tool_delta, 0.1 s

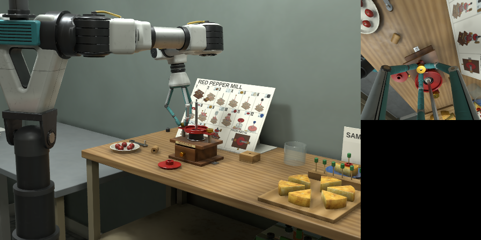R 18 431 1907, 11 99 -11, 99 -13 -12, 22, tips 0 -16 198, 15 9 199, -15 9 200. Base. Camera 566, 0 21 98, 100 -1 0

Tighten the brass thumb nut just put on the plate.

R501500500500500568485t500508498i491494497m512492495 B500500500
